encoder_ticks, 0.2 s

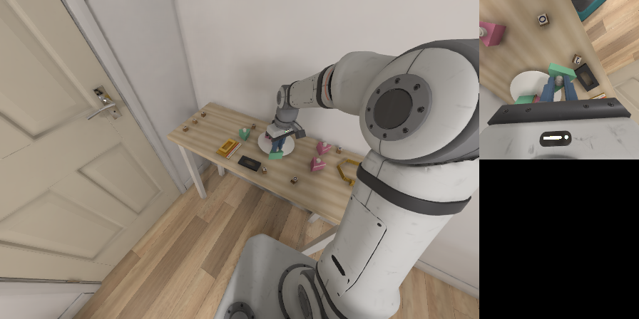R joints -32 17 108 0 55 -24, 467 250 925, 0 0 -100, -82 57 0, 18. Torso joints 383. Base. Camera -9 184 1408, 56 28 -78, 45 -89 0
1689,2236,3275,2049,2677,1775,18,383,0,0,2048

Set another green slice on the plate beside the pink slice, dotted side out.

1687,2307,3159,2049,2722,1676,16,383,0,0,2048
